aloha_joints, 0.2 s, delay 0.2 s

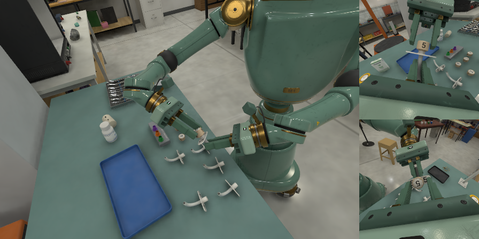R joints 36 58 -15 86 145 -93 -63, 510 -334 254, 28 84 -47, 92 -10 37, 40. L joints 61 -20 -48 45 96 -50 109, 526 -291 217, 10 -94 -31, -91 4 -41, 10. Torso joints 348. Camera 879 -241 660, -69 -25 -68, -22 97 -13
[1.059, -0.356, -0.844, 0.793, 1.674, -0.873, 1.909, 0.09, 0.629, 1.020, -0.262, 1.498, 2.529, -1.625, -1.101, 0.36, 0.348]

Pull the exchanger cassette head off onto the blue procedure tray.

[1.061, -0.358, -0.841, 0.787, 1.676, -0.873, 1.905, 0.00, 0.668, 1.061, -0.313, 1.611, 2.357, -1.574, -0.998, 0.36, 0.348]
